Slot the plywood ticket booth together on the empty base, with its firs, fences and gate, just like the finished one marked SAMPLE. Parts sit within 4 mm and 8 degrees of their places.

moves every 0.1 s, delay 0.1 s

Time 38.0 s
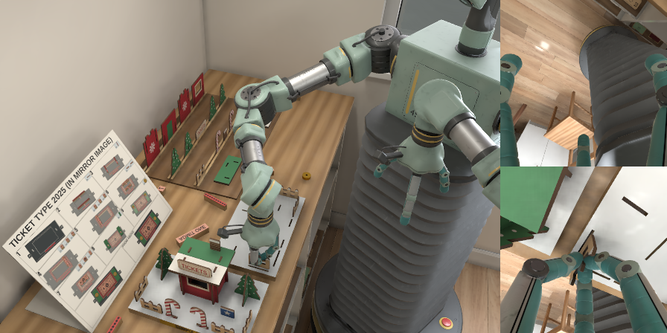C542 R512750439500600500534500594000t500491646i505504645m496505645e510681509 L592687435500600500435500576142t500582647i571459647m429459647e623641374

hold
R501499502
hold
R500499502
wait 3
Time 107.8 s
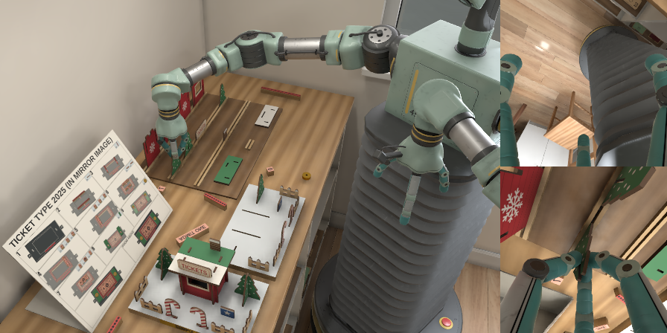C542 R448746535500600500594500466000t500490647i506505646m495505646e509673568 L592687435500600500435500576142t500582647i571459647m429459647e623641374

R501492500
R502482500
R505472495t500532475m535478461
R511464486i465478462
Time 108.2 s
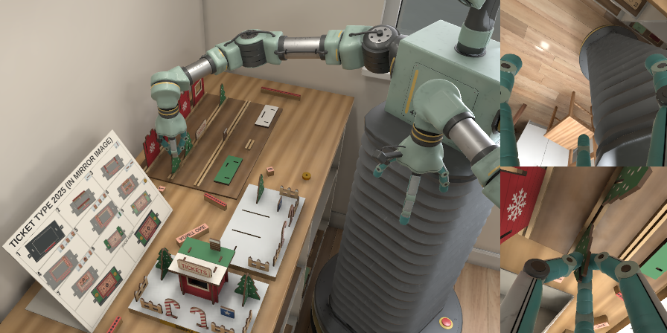C542 R448743535500600500594500466000t500492646i505505645m495505646e509673568 L592687435500600500435500576142t500582647i571459647m429459647e623641374

R520464470
R529468453
R537477440
R541484433e492498477
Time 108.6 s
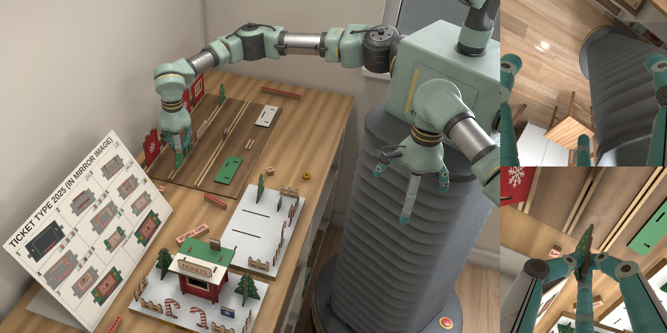C542 R454732525500600500594500466000t500492646i505505645m495505646e509668570 L592687435500600500435500576142t500582647i571459647m429459647e623641374

R543490430e491499471
R544494430e490503464
R544496430
R544497430
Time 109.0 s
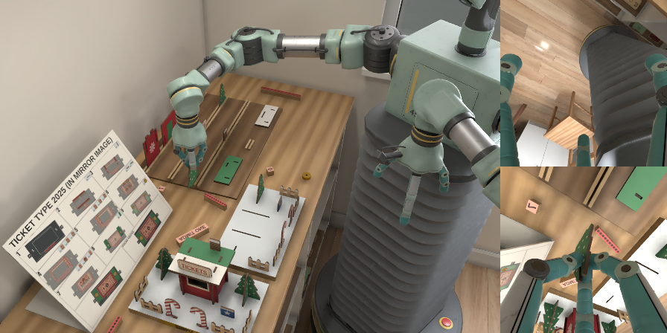C542 R467730502500600500594500466000t500492646i505505645m495505646e506668562 L592687435500600500435500576142t500582647i571459647m429459647e623641374

R543498430
R544499429
R544501429
R544503430
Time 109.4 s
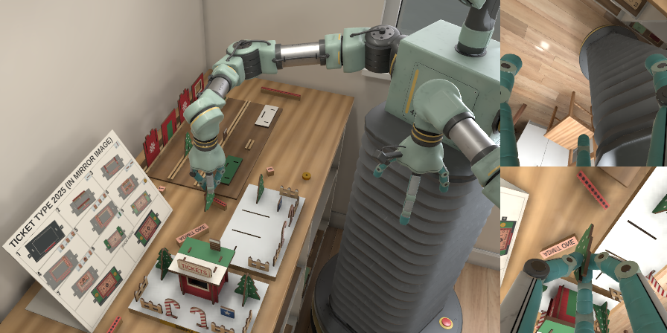C542 R480729479500600500594500466000t500492646i505505645m495505646e504670548 L592687435500600500435500576142t500582647i571459647m429459647e623641374

R541507434
R538513441
R529518454
R519522471
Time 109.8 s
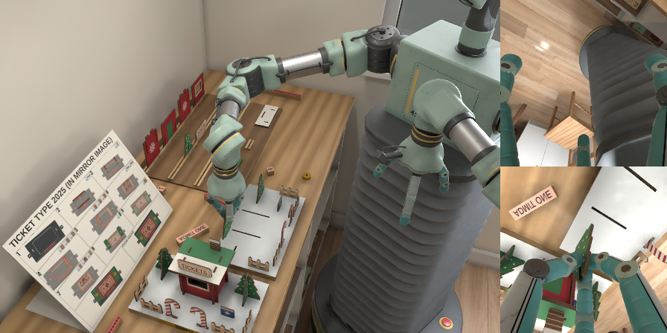C542 R493733457500600500594500466000t500492646i505505645m495505646e504673529 L592687435500600500435500576142t500582647i571459647m429459647e623641374

R509520486
R504516496
R502510500
hold
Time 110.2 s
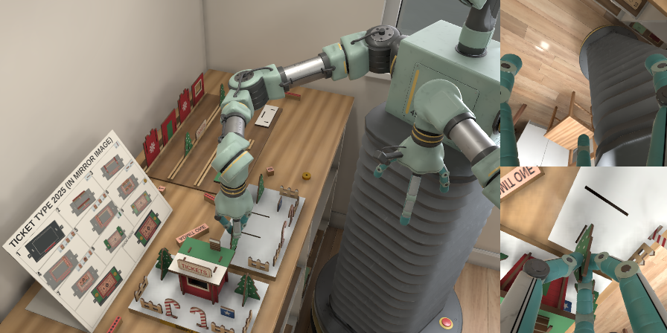C542 R496739451500600500594500466000t500492646i505505645m495505646e506678521 L592687435500600500435500576142t500582647i571459647m429459647e623641374

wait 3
R501499501
hold
R501500502
hold
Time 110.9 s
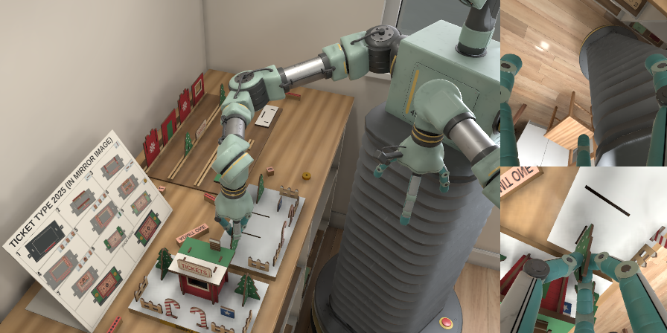C542 R496740451500600500594500466000t500492646i505505645m495505646e506679522 L592687435500600500435500576142t500582647i571459647m429459647e623641374

hold
hold
R500500502
R499502502501501500500
R499504502
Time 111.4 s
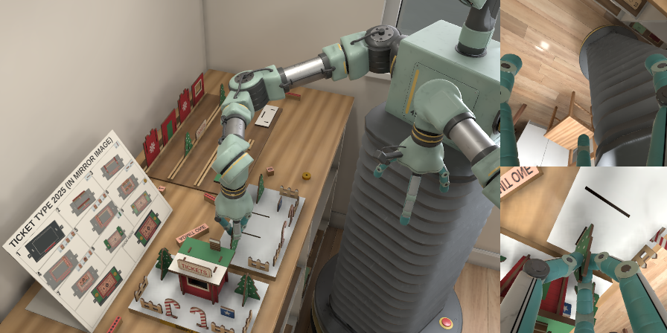C542 R496741452500600500594500466000t500492646i505505645m495505646e506679522 L592687435500600500435500576142t500582647i571459647m429459647e623641374

R500504501
R501505501
R501506500
hold
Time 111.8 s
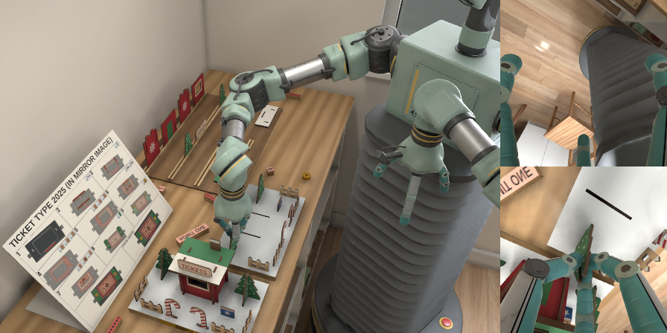C542 R496742452500600501594500465000t500492646i505505645m495505646e507680522 L592687435500600500435500576142t500582647i571459647m429459647e623641374

hold
hold
hold
R501499502
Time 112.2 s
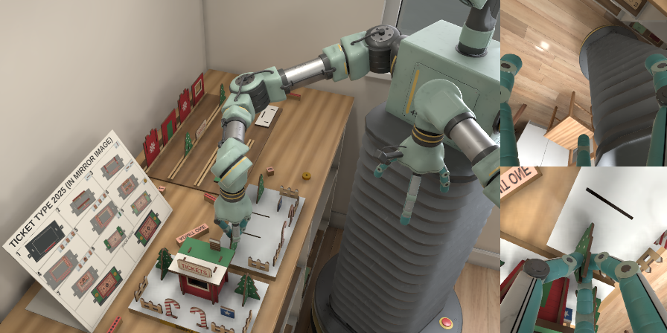C542 R496743452500600501594500465000t500492646i505505645m495505646e507680521 L592687435500600500435500576142t500582647i571459647m429459647e623641374

R501497501
R501496501498501501500
R501496500497501501500
R501498500
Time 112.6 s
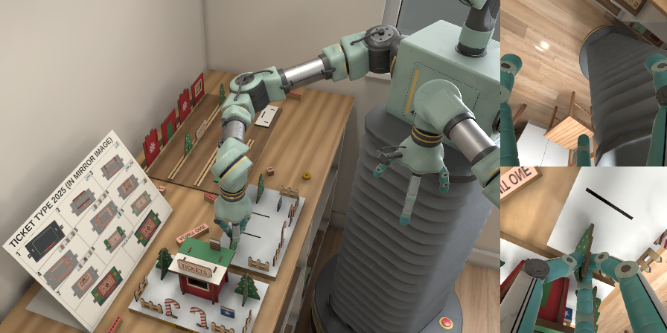C542 R495743452500600500594500465000t500492646i505505645m495505646e507680521 L592687435500600500435500576142t500582647i571459647m429459647e623641374

R501500500
R501502500
R501503500
hold
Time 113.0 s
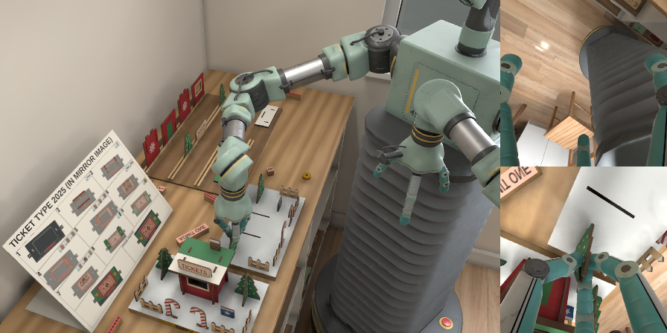C542 R495743452499600498593500465000t500492646i505505645m495505646e507681523 L592687435500600500435500576142t500582647i571459647m429459647e623641374

hold
R501499501
R501496501
hold
R501496501501499500500
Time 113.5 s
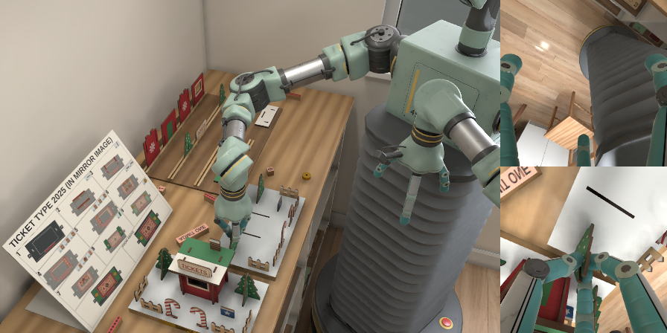C542 R495743452499600498594500465000t500492646i505505645m495505646e507681523 L592687435500600500435500576142t500582647i571459647m429459647e623641374

R501498501
R501499501
R501501500
R501502500
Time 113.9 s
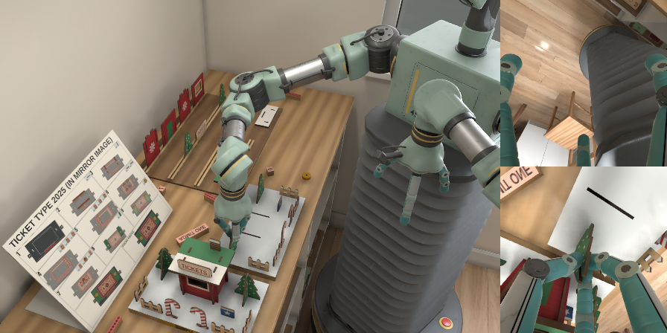C542 R495743452499600499594500465000t500492646i505505645m495505646e507681522 L592687435500600500435500576142t500582647i571459647m429459647e623641374

R501502500
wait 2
R501500501
R501497501
hold
R502497500
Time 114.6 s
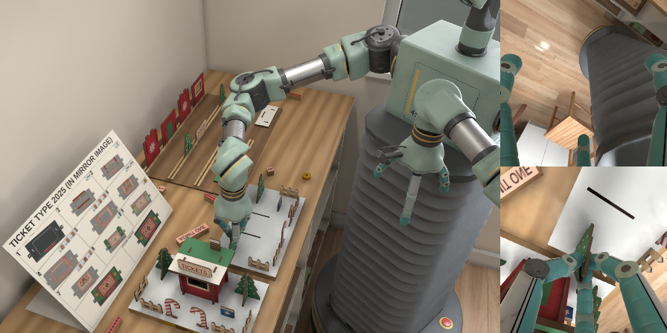C542 R495743452499600499594500465000t500492646i505505645m495505646e507681522 L592687435500600500435500576142t500582647i571459647m429459647e623641374

R502498500499501499500
R502499500
R502501501
R501502501500500500500
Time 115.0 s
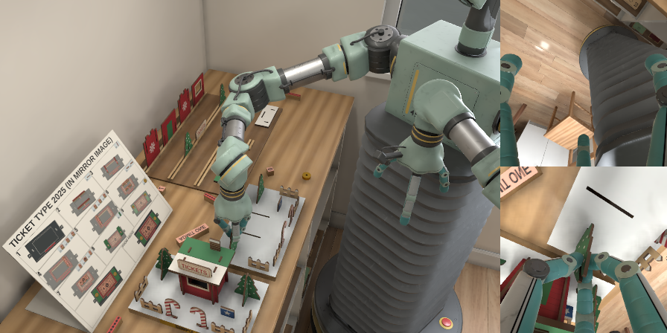C542 R495743452500600498594499465000t500492646i505505645m495505646e507681523 L592687435500600500435500576142t500582647i571459647m429459647e623641374

R501502501
hold
hold
hold
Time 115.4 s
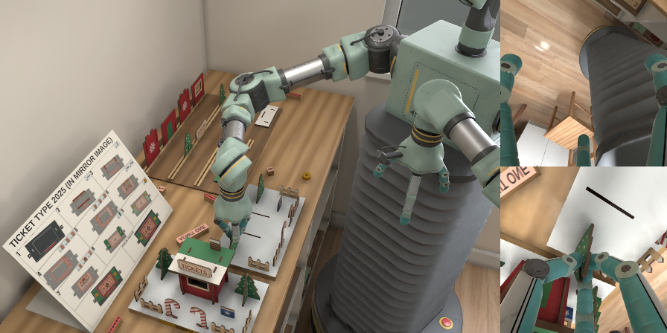C542 R495744452500600498594499465000t500492646i505505645m495505646e507681523 L592687435500600500435500576142t500582647i571459647m429459647e623641374

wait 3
R502498500
hold
hold
R501500500
R501501500t500525483i471482474m529482473
R501502500t500509495i489493493m511493493
Rt500499500i501500500m499500500
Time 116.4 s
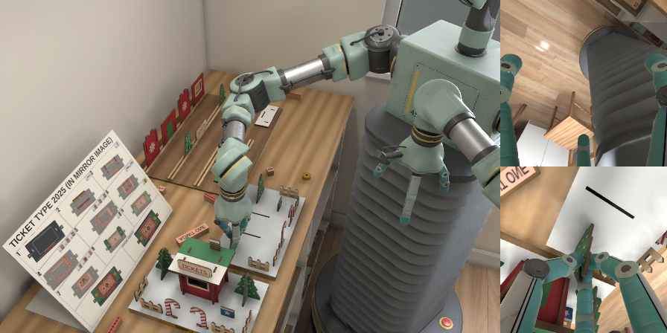C542 R496744452500600499594499465000t500492646i505505645m495505646e507681522 L592687435500600500435500576142t500582647i571459647m429459647e623641374

Rt500498500i502501500m499501500
R501500501t500498499i502501499m498501499
Rt500497499i503502499m497501499
R501499501t500493500i506503500m493503500
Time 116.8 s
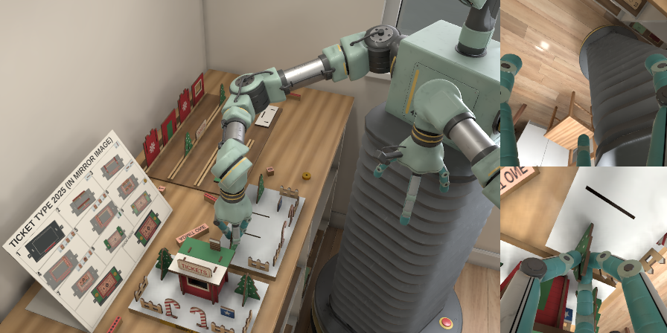C542 R496745452500600499594499465005t500488646i508506646m493506646e507682522 L592687435500600500435500576142t500582647i571459647m429459647e623641374

Rt500493500i507502501m493503501
Rt500497501m494502501
hold
R502495500t500501500
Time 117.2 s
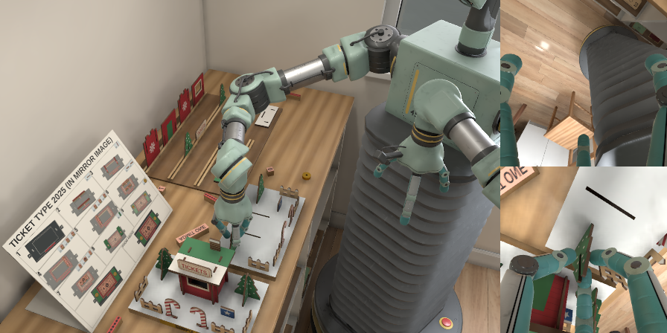C542 R496745452500600498594499465018t500481646i514508646m486509646e507682522 L592687435500600500435500576142t500582647i571459647m429459647e623641374

R503489500
R503477500
R503464500
R499457507
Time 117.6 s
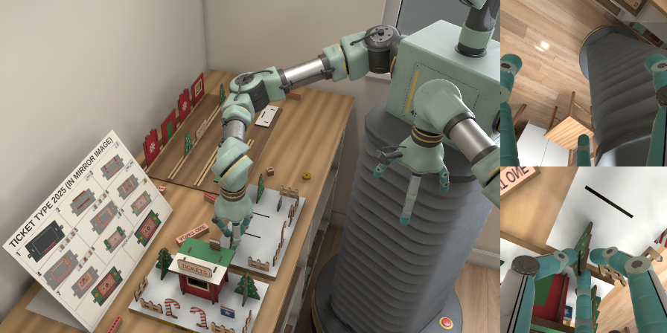C542 R496742452500600498594499465019t500482646i515509646m485509647e507680523 L592687435500600500435500576142t500582647i571459647m429459647e623641374

R494459518
R487468536
R480477554
R475485568
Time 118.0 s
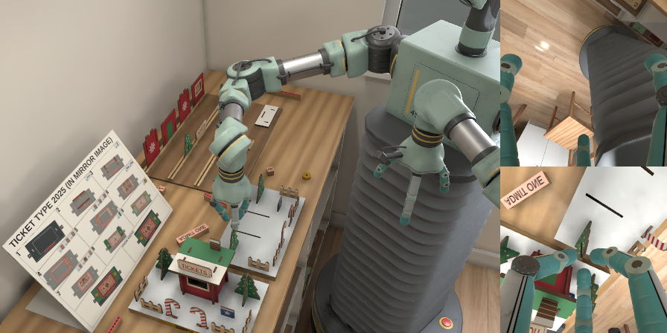C542 R494730456500600498594499465019t500482646i515509646m485509647e504673527 L592687435500600500435500576142t500582647i571459647m429459647e623641374

R472491575501499500500
R472495576
R471498576
R472498576
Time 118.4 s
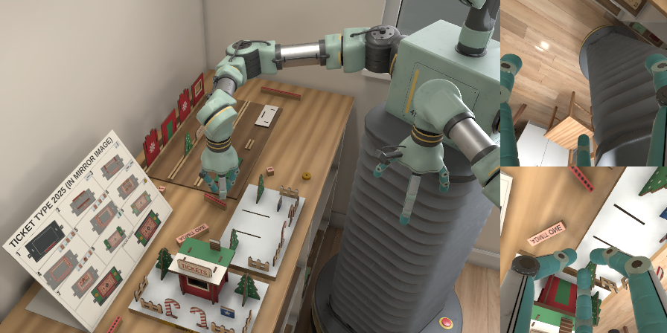C542 R486726479500600499594500465019t500482646i515509646m485509647e504669548 L592687435500600500435500576142t500582647i571459647m429459647e623641374

R471499577
R472499577
R472500577
R472500576501499500500
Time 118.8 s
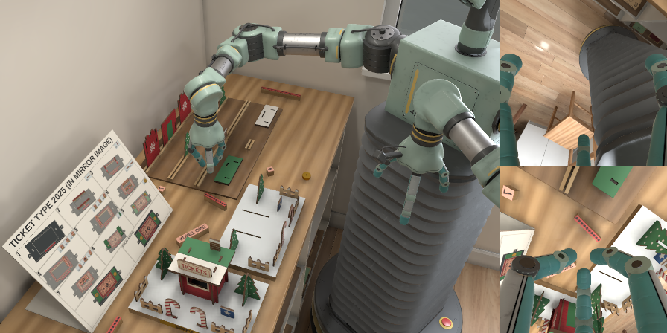C542 R476726504500600499594500466019t500482646i515509646m485509647e508666568 L592687435500600500435500576142t500582647i571459647m429459647e623641374

R472500576
R471501576
R471504576
R473507573
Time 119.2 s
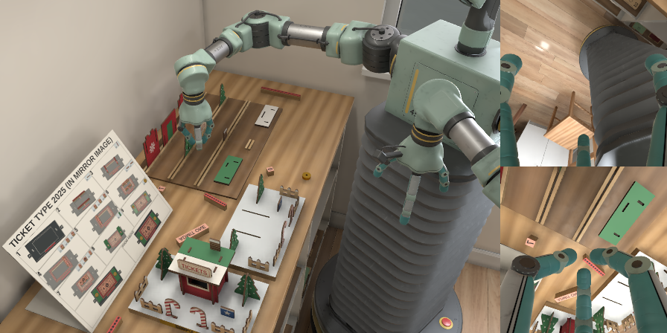C542 R467727530500600500594500467019t500482646i515509646m485509647e514664582 L592687435500600500435500576142t500582647i571459647m429459647e623641374

R476511567
R481514554
R488517537
R493516520
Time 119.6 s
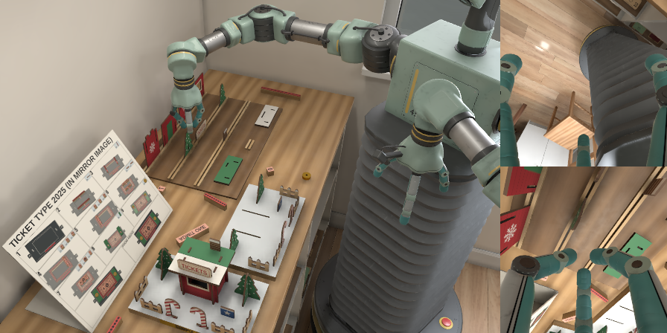C542 R458731552501600500594499467019t500482646i515509646m485509647e518663588 L592687435500600500435500576142t500582647i571459647m429459647e623641374

R498514508
R500509502
hold
hold
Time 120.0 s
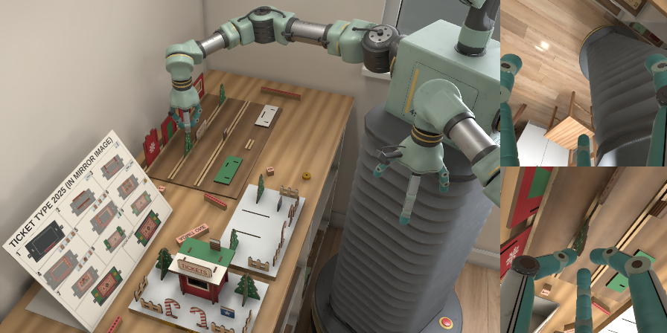C542 R456736557500600500594500467019t500482646i515509646m485509647e518664589 L592687435500600500435500576142t500582647i571459647m429459647e623641374

R502499500
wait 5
R501497499
hold
hold
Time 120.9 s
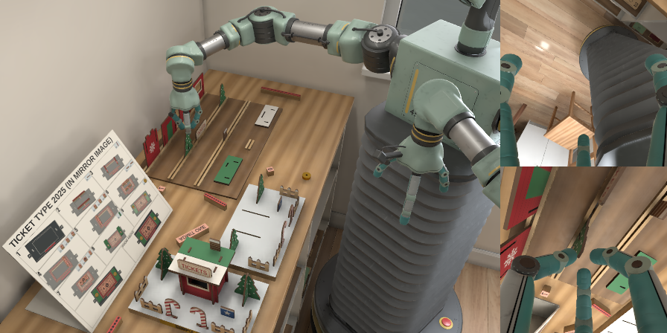C542 R456737557500600500594500467019t500482646i515509646m485509647e519664589 L592687435500600500435500576142t500582647i571459647m429459647e623641374

hold
hold
R502501499
R501505499
R501510499
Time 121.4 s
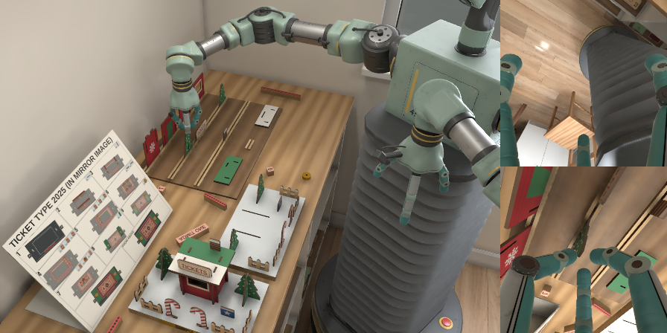C542 R456737557500600500594500467019t500482646i515509646m485509647e518664588 L592687435500600500435500576142t500582647i571459647m429459647e623641374

R501513500t500504500i497498500m504498500
R502512500m504497500
R502510500t500504500i496498500m504497500
R501505500t500504500i496498500m505497499
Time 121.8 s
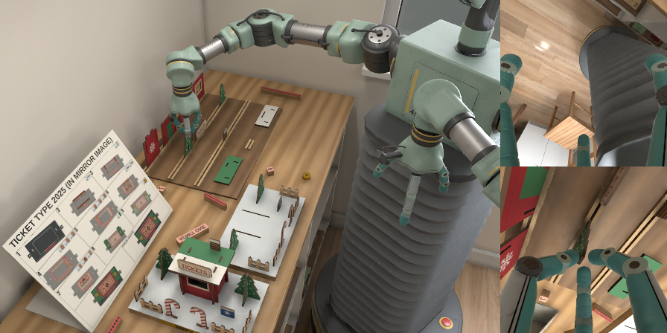C542 R456741557500600500594500466013t500486646i513507646m488507647e518666588 L592687435500600500435500576142t500582647i571459647m429459647e623641374

R500502500500499501500t500504500i496498500m505497499
Rt500504500i496498500m504497500
Rt500501500i500499500m500499500
R502498500500500500500t500513492i485490489m515491489
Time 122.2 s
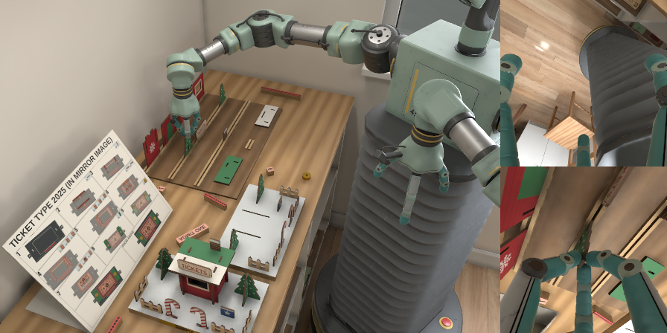C542 R456742557500600500594500467005t500488647i509506647m492505647e518667587 L592687435500600500435500576142t500582647i571459647m429459647e623641374

Rt500525483i472482475m529483474
Rt500532475i466479464m535478463
Rm533479464
R502492500t500530477i467480465
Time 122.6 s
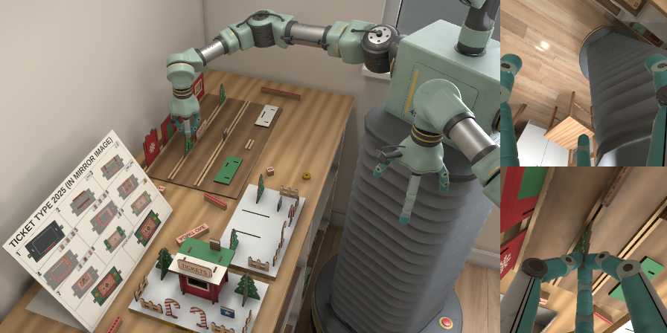C542 R456743557500600500594500467000t500491645i505504644m496505644e518667587 L592687435500600500435500576142t500582647i571459647m429459647e623641374

R501483500m532479465
R506470496500498500500
R515458488500493500500
R528452476500484500500
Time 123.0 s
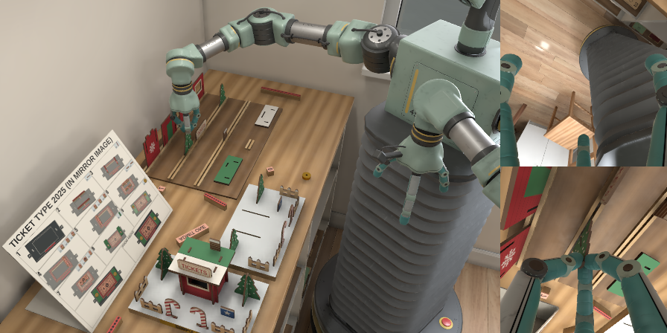C542 R456737556500600500595500468000t500491645i505505644m496505644e518665588 L592687435500600500435500576142t500582647i571459647m429459647e623641374

R541453465500472500500
R551459457500462500500
R556465452500456500500
R558470451500455499500
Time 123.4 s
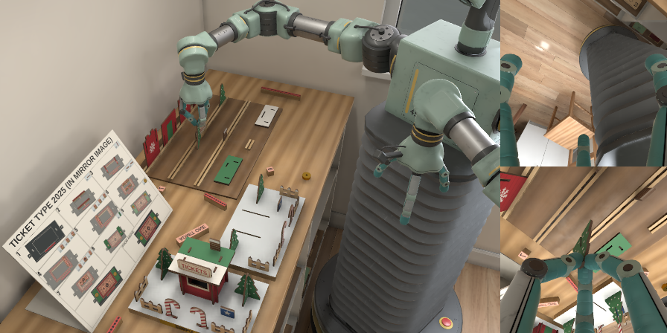C542 R469723545499600500600501499000t500491645i505505644m496505644e521660592 L592687435500600500435500576142t500582647i571459647m429459647e623641374

R558474450500454499500
R558476450500454499500
R558478450500454499500
R558479451500454499500
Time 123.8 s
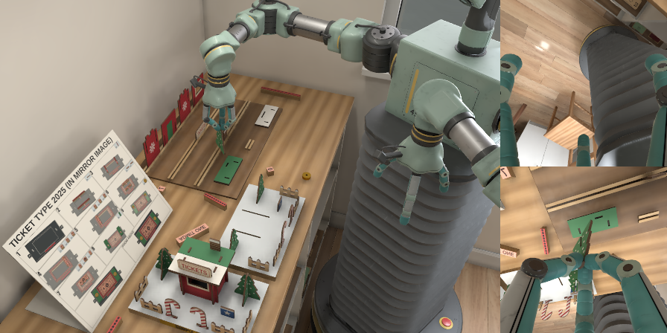C542 R487714529499600500588500548000t500491645i505505644m496505644e520659592 L592687435500600500435500576142t500582647i571459647m429459647e623641374

R558482451500454499500
R556487453500457499500e479498465
R552493456500461499500
R542502464500471499500
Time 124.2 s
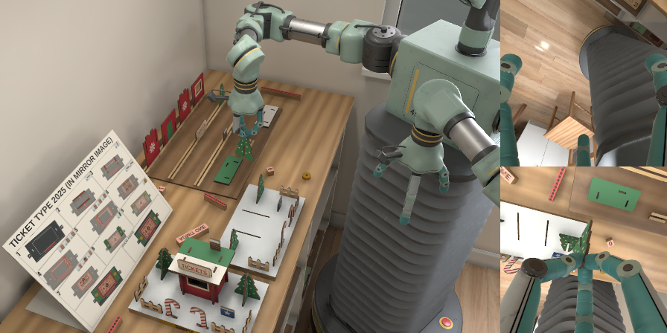C542 R505709513499600500553500585000t500491645i505505644m496505644e515659583 L592687435500600500435500576142t500582647i571459647m429459647e623641374

R528511476500482499500
R515516488
R507516496
R503511500499500500500
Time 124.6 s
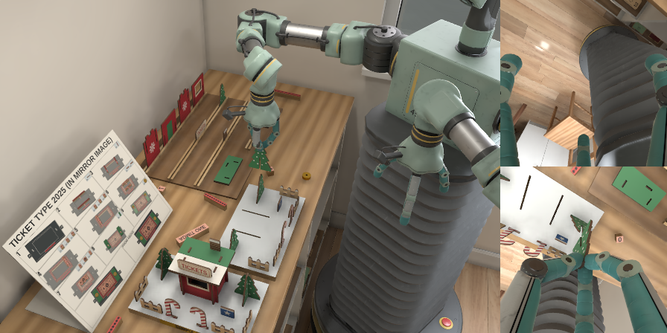C542 R514713504500600501534499594000t500491645i505505644m496505644e510660574 L592687435500600500435500576142t500582647i571459647m429459647e623641374

hold
hold
hold
hold
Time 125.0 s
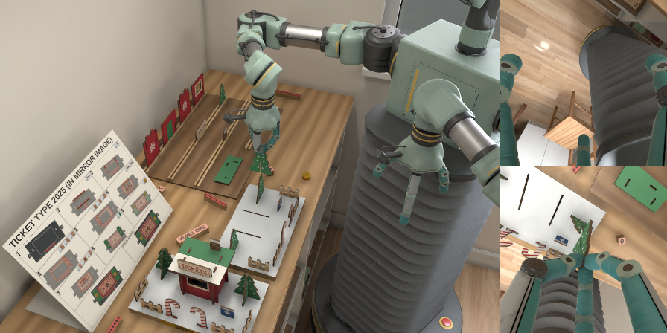C542 R514715505500600500534500594000t500491645i505505644m496505644e510661574 L592687435500600500435500576142t500582647i571459647m429459647e623641374

hold
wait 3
R502501499
R503503499501501501500
R503505499
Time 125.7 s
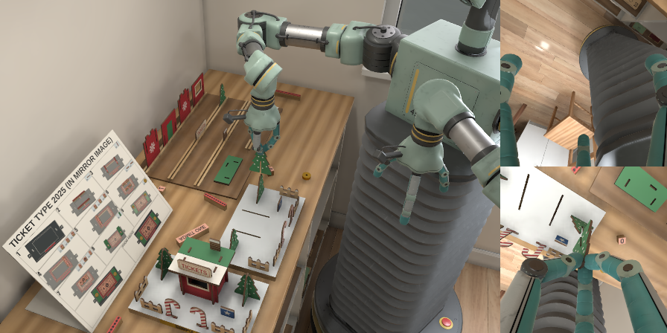C542 R514716504500600500534500594000t500491645i505505644m496505644e510661574 L592687435500600500435500576142t500582647i571459647m429459647e623641374

R503505499
R502508499
R502512500
R502520500
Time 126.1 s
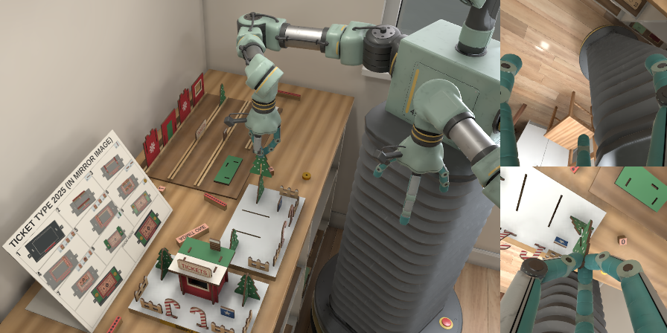C542 R514718504499600501535499594000t500491645i505505644m496505644e510662574 L592687435500600500435500576142t500582647i571459647m429459647e623641374

R502525500
R501524500
R501520500
R501514500500500500500
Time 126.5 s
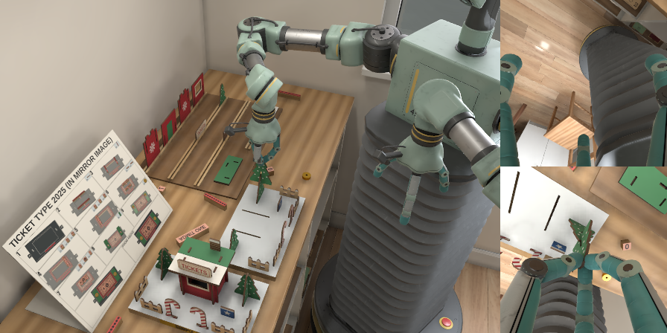C542 R514726504499600501535499594000t500491645i505505644m496505644e510666574 L592687435500600500435500576142t500582647i571459647m429459647e623641374

R502511500
hold
hold
R501500500
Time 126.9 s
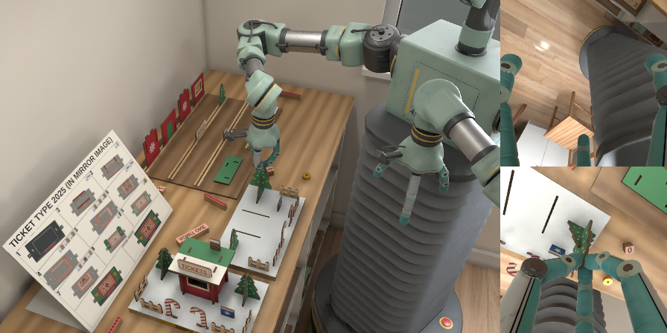C542 R514730504500600501535499594000t500491645i505505644m496505644e511668574 L592687435500600500435500576142t500582647i571459647m429459647e623641374

R501499500
hold
hold
R501501500
R501505500
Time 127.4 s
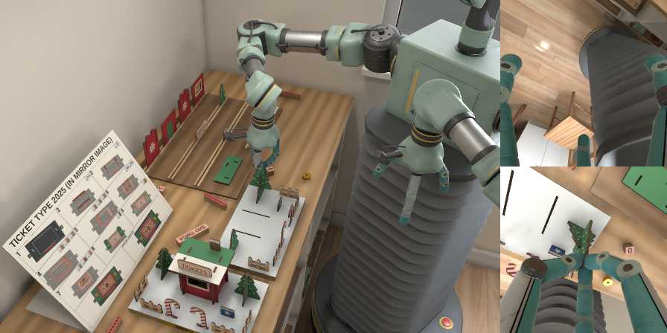C542 R514730504500600501535499594000t500491645i505505644m496505644e511668574 L592687435500600500435500576142t500582647i571459647m429459647e623641374

R501510500
R502513500
R502513500
R502511500t500523484i473483476m526483476
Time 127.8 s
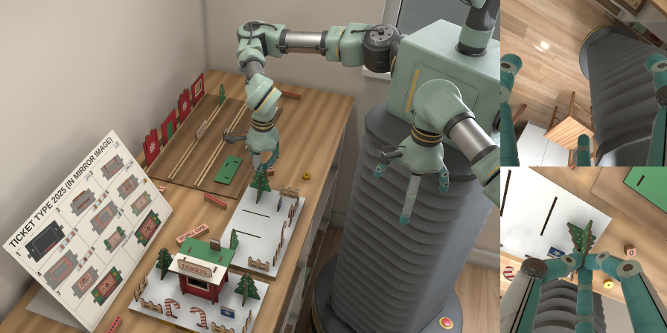C542 R514733504500600501535499594000t500491645i505505644m496505644e511669574 L592687435500600500435500576142t500582647i571459647m429459647e623641374

R501507499t500508495i490494493m510493493
R501504500t500499500i501500500m499500500
R501502500t500498500i502501500m498501500
Rt500498500i502502500m498502500
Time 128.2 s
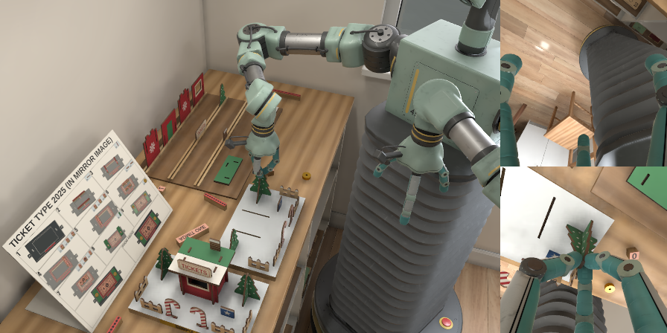C542 R514736504500600501535499594001t500489646i506505645m495505644e511671573 L592687435500600500435500576142t500582647i571459647m429459647e623641374

Rt500497500i503502500m497502500
Rt500495500i505502501m494502501
Rt500494500i505502501m493502501
Rt500497501i505501502m494501502
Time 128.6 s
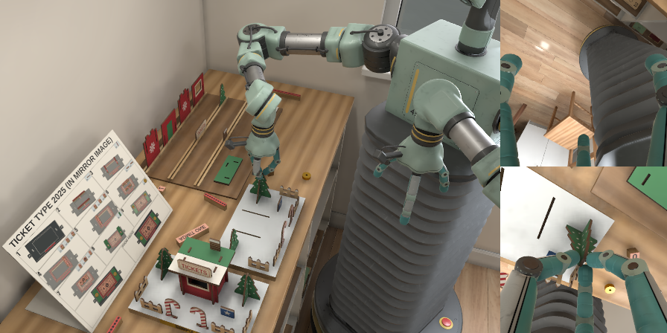C542 R514737504500600501535499594010t500485646i510507645m491507645e511671573 L592687435500600500435500576142t500582647i571459647m429459647e623641374

Ri503501501
R502494500
R502487501
R500479508500501500500i501500500
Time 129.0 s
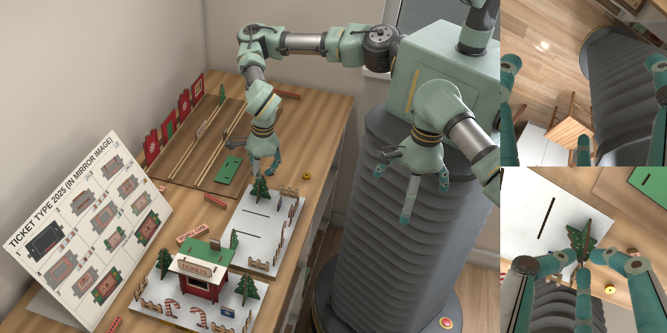C542 R514737504500600501535499594019t500482647i515509646m485508647e511671573 L592687435500600500435500576142t500582647i571459647m429459647e623641374

R497474520500503500500
R491475538500509500500
R486479556500517500500
R482485570500525500500
